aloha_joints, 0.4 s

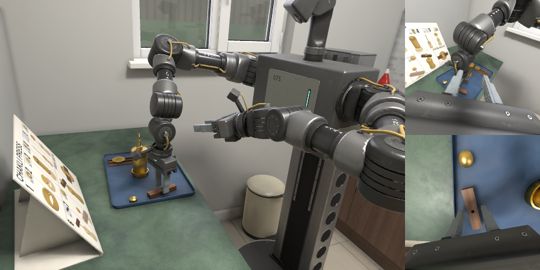R joints 104 12 -128 97 -54 10 -14, 526 -136 33, 0 0 -100, 14 -99 0, 39. L joints 89 38 -90 137 -20 -29 -82, 443 -24 280, 35 -89 -30, -93 -36 0, 44. Torso joints 669. Camera 867 647 577, -49 -78 -38, -86 51 5
[1.545, 0.661, -1.565, 2.385, -0.342, -0.507, -1.423, 0.40, 1.819, 0.206, -2.238, 1.692, -0.936, 0.176, -0.248, 0.35, 0.669]

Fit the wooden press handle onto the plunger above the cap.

[1.545, 0.660, -1.565, 2.385, -0.342, -0.507, -1.424, 0.40, 1.799, 0.210, -2.243, 1.693, -0.924, 0.145, -0.250, 0.31, 0.669]
